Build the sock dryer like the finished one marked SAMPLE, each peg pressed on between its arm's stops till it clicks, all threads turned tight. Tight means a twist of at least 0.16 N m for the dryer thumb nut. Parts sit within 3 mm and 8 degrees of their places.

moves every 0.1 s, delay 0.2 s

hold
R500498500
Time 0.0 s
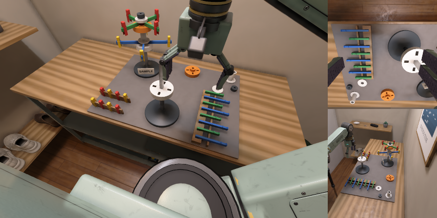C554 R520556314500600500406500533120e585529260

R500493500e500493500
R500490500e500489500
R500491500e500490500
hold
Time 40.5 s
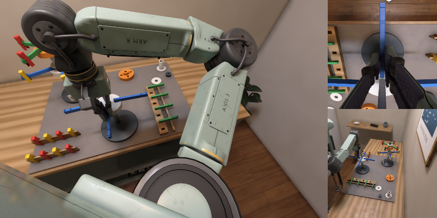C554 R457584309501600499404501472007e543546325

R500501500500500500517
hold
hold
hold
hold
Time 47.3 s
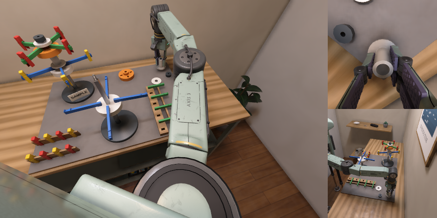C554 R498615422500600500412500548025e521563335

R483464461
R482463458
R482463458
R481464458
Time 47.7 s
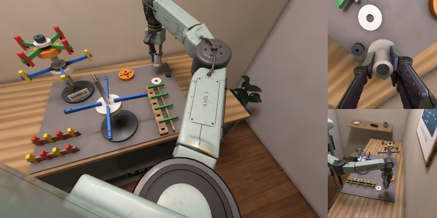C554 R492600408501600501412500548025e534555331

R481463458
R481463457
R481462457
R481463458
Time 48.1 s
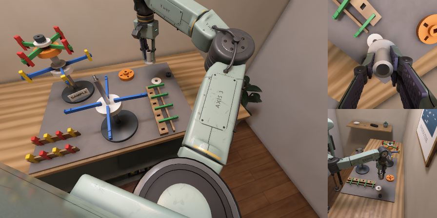C554 R483584389500600501412500548025e543544324

R481463458
R481464459
R480463458
R481463458
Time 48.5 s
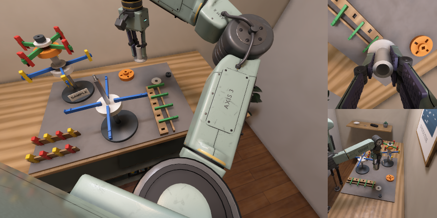C554 R477571375500600501412500548025e544538321

R481464458
R480466456
R479469454
R478476451
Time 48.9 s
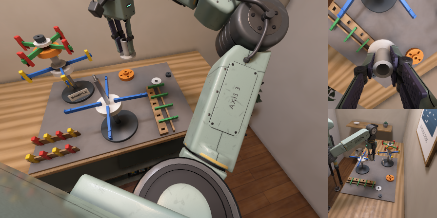C554 R469556358500600501412500548025e543529317

R477483449e490493499
R477491448e490497502
R478497451499500500500e490496501
R482501458e490499504
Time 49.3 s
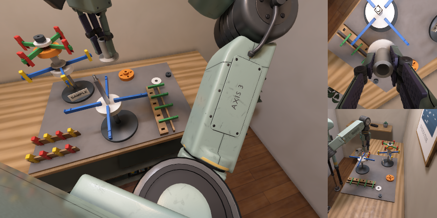C554 R459547335500600501412500548025e539522314

R486503470e490507509
R493503485e493508509
R497502495
hold
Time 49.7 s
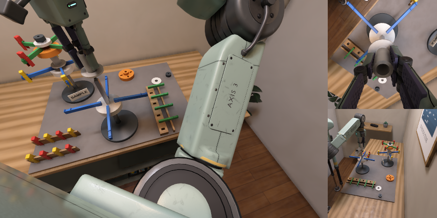C554 R453547323501600501412500548025e536522316

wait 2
R501501501
R502502500
R501504500
R500505500
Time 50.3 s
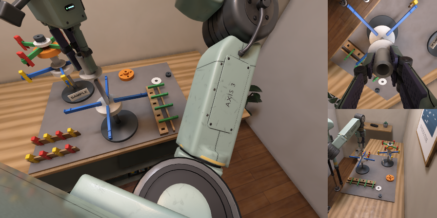C554 R453548322500600500412500548025e535524317

R500506500
R500506500
R500506500
R500506500
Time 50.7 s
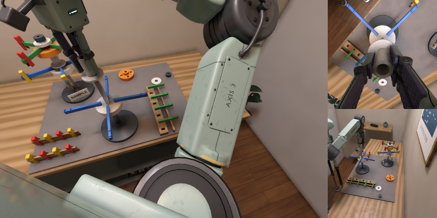C554 R453550322500600500412500548025e536524317

R500506500
R500506500
R500506500
R500505500
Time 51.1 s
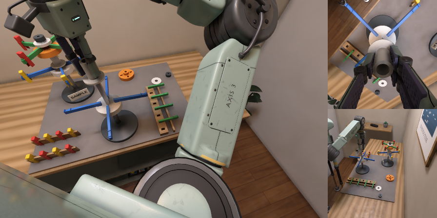C554 R453553322500600500412500548025e537526318

R500503500
hold
hold
hold
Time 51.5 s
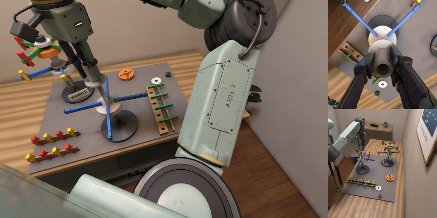C554 R453554322500600500412500548025e537526318

R500508500
R500517500
R501526500
R500529500
R500531500
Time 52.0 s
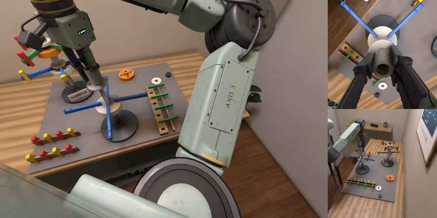C554 R454560322501600500412500548025e538529319

R500530500
R501526500
R500522500
R500515500
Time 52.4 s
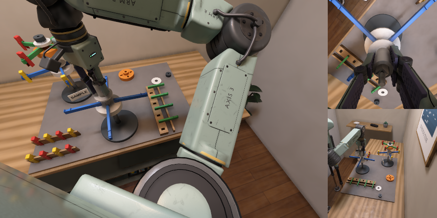C554 R454572322501600500412501548025e541534321

R500510500
hold
hold
hold
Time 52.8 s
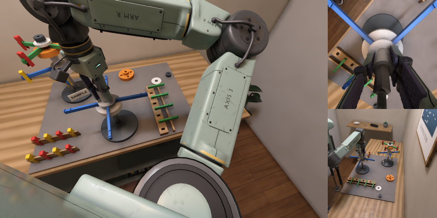C554 R454577322500600500412500548025e541536322

R500501500500500500525
hold
hold
hold
